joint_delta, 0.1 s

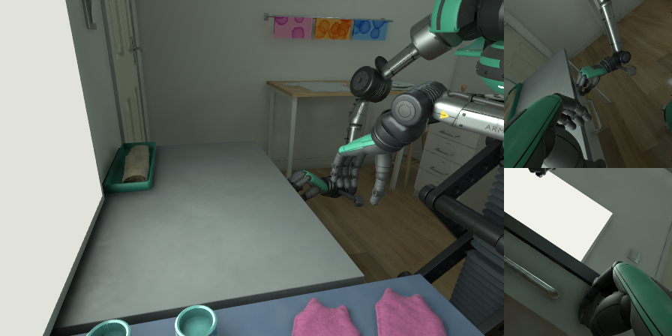R joints 37 48 -105 68 90 85 -16, 443 -284 669, 89 18 -41, 40 9 91, 0, tips 14 37 123, 19 47 122, 6 44 68, -10 41 60, -21 40 55. L joints 58 35 -72 110 70 -59 -20, 381 -38 813, 0 -1 -100, -7 100 0, 60, tips 15 -10 124, 21 -84 125, 4 -84 125, -12 -85 122, -28 -87 109. Torso joints 237. Base. Camera 731 448 1089, -22 -89 -39, -97 23 2

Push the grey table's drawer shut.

R503492505485502493507501t500503499i500510504m500500500r500500500l501499500 L501497500493503500496501t500501500i500500500m500500500r500500500 B500500500
